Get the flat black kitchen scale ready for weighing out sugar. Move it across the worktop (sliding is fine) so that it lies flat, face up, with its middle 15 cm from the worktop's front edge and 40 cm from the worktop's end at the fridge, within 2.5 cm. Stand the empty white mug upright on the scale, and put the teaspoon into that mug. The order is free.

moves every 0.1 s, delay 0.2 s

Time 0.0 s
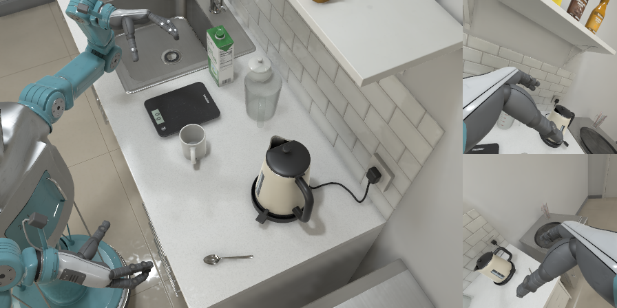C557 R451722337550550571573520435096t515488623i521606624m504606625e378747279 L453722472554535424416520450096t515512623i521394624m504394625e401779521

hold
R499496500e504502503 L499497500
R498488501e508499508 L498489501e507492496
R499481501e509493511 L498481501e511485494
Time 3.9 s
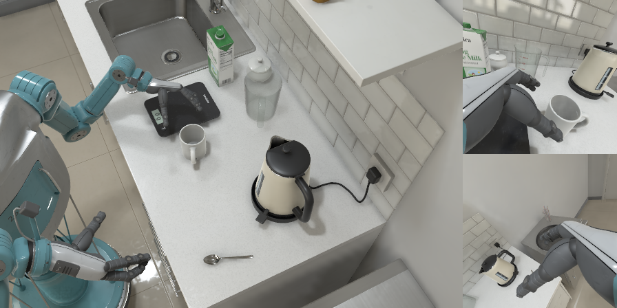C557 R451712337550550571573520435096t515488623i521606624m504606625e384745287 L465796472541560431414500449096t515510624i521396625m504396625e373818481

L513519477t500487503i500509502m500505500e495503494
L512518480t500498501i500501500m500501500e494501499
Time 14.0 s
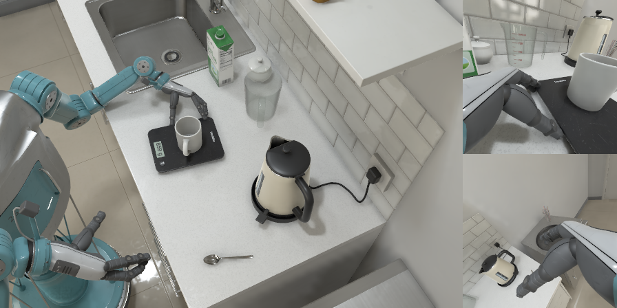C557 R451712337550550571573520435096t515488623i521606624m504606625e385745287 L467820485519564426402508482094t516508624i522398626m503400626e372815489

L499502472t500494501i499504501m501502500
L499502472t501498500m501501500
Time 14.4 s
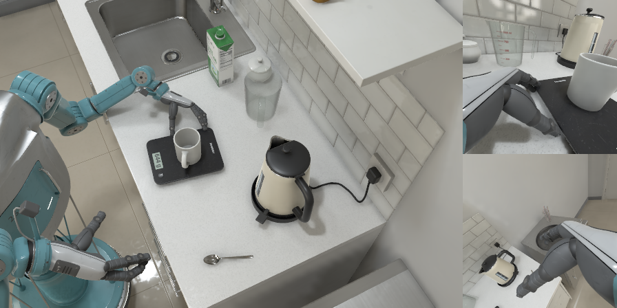C557 R451712337550550571573520435096t515488623i521606624m504606625e385745287 L467820476519564426402507482089t514502625i523397625m503400625e370817485

L500502474t501502500m501500500
L500502478
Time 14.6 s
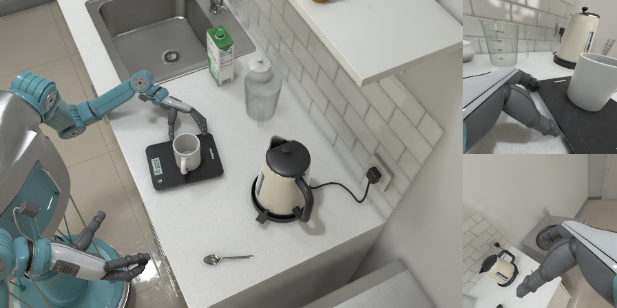C557 R451712337550550571573520435096t515488623i521606624m504606625e385745287 L466820469519564426402507482091t514504625i523397625m503399625e369818481

L499502484t502497500i498505501m501502500
L499502488t502494501i498506501m501503500
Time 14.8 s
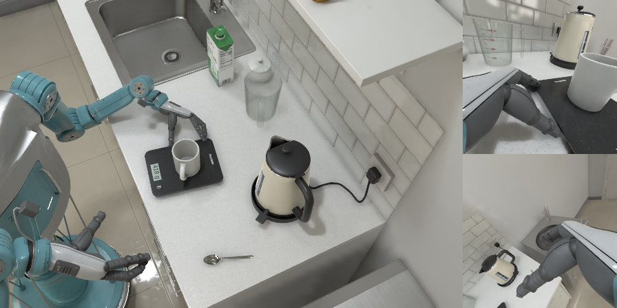C557 R451712337550550571573520435096t515488623i521606624m504606625e385745287 L467820464519564426402507482091t513505625i523397625m503399625e369819479

Lt502494501
Lt502497501i498505502
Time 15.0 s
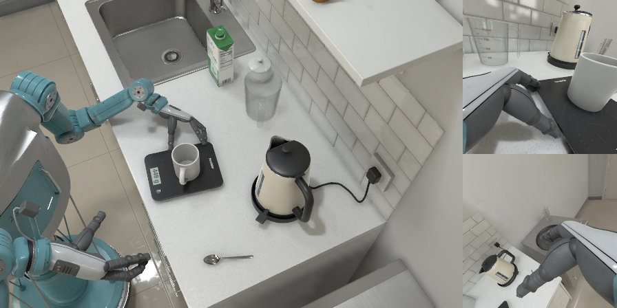C557 R451712337550550571573520435096t515488623i521606624m504606625e385745287 L466820462519564426402507482090t514504625i523397625m503399625e369819478

Lt501499500i498503501m501501500
Lt501501500m501500501
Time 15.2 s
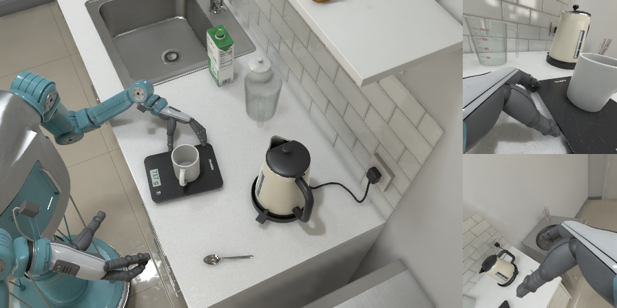C557 R451712337550550571573520435096t515488623i521606624m504606625e385745287 L466820461519564426402507482088t514503625i523398625m503400625e369819478

L500501499t501502500i498502501
L499499500500500502500t501504499i498500500m501498500
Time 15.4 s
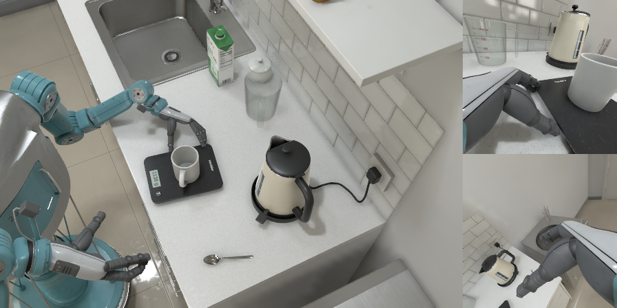C557 R451712337550550571573520435096t515488623i521606624m504606625e385745287 L466820461518564425402507482088t514502625i523399626m503400625e369819478

L499496501t501506499i498497499m501496500
L499492503t501508498i499495499m501494500
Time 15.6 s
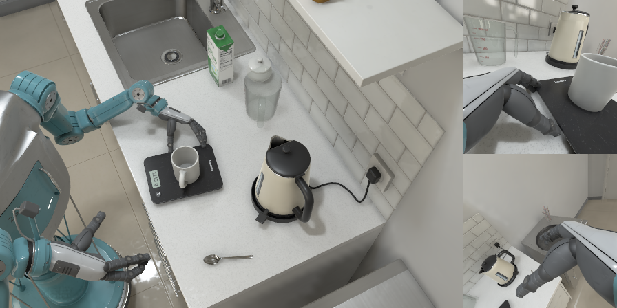C557 R451712337550550571573520435096t515488623i521606624m504606625e385745287 L466820461518564425402507482090t514504625i523399626m503400626e369819478

L498489505500501501500i499495498e505498504
L499490504i500497499m502496500
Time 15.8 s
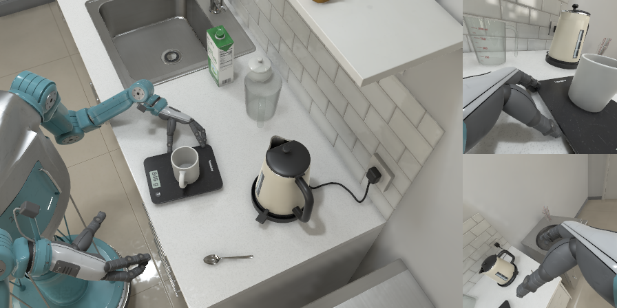C557 R451712337550550571573521435096t515488623i521606624m504606625e385745287 L466819461517564425402506482092t514506625i522398626m503399625e369819479

L499493503500500501500m501499500
L499496502
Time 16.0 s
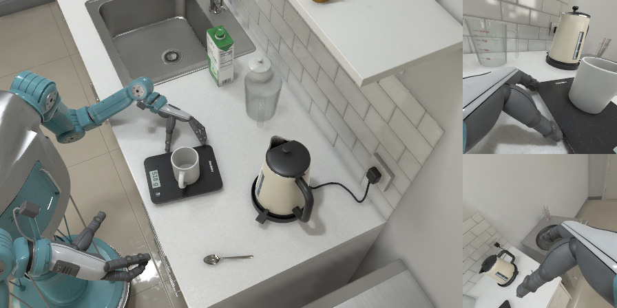C557 R451712337550550571573520435096t515488623i521606624m504606625e385745287 L466816462516565425402505483096t515512623i521396625m504394626e370818480

hold
hold
